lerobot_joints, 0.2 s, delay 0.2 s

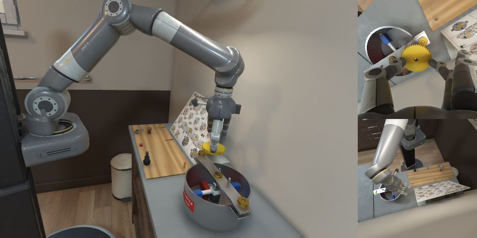R joints 15 35 -36 85 -1 80 -115, 527 -379 209, 1 1 -100, 78 62 1, 55, tips 0 -40 176, 30 105 172, 0 39 178, -30 100 175. Torso joints 778. Camera 24 -788 525, 58 73 -36, 80 -59 9
{"j1.pos": 14.7, "j2.pos": 34.5, "j3.pos": -35.8, "j4.pos": 85.0, "j5.pos": -1.0, "j6.pos": 79.7, "j7.pos": -115.1, "grip.pos": 36, "thumb_x.pos": 0.0, "thumb_y.pos": -40.0, "thumb_z.pos": 175.7, "index_x.pos": 30.3, "index_y.pos": 105.1, "index_z.pos": 172.1, "middle_x.pos": 0.0, "middle_y.pos": 38.5, "middle_z.pos": 178.0, "ring_x.pos": -30.3, "ring_y.pos": 99.6, "ring_z.pos": 174.7, "t1.pos": 777.5}

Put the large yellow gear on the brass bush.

{"j1.pos": 26.4, "j2.pos": 42.4, "j3.pos": -35.3, "j4.pos": 70.8, "j5.pos": -1.4, "j6.pos": 87.8, "j7.pos": -125.2, "grip.pos": 27, "thumb_x.pos": 0.0, "thumb_y.pos": -30.5, "thumb_z.pos": 173.8, "index_x.pos": 30.3, "index_y.pos": 108.9, "index_z.pos": 169.2, "middle_x.pos": 0.0, "middle_y.pos": 21.5, "middle_z.pos": 174.2, "ring_x.pos": -30.3, "ring_y.pos": 99.4, "ring_z.pos": 174.9, "t1.pos": 778.6}
